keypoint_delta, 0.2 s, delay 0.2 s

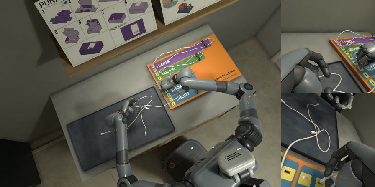R 92 1467 464, -9 100 -1, -98 -9 -17, 0, tips 15 34 108, 24 49 109, 6 45 63, -14 43 56. L -90 1389 330, 77 64 5, 20 -17 -96, 9, tips 17 -28 108, 26 -64 109, 6 -43 75, -13 -40 66. Base. Camera 1508, -5 96 29, 100 5 0

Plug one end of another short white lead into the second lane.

R501507500500500499500500499t506521489i499482485m500500500r500500500 L500500500500500496498501505t500500500i500500500m500500500r500500500 B500500500
